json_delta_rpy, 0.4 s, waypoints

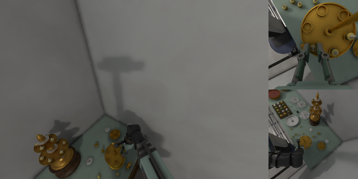R 234 439 153, -38 18 -91, 43 91 0, 19. Base. Camera 31 217 909, 71 43 -56, 52 -85 0

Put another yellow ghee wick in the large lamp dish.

{"arm": {"position": {"x": -0.5, "y": -0.2, "z": -1.8}, "rotation": {"roll": -0.1, "pitch": 0.0, "yaw": 0.0}, "grip": 0.31}, "base": {"forward": 0.7, "left": 0.0, "turn_left": 0.0}}
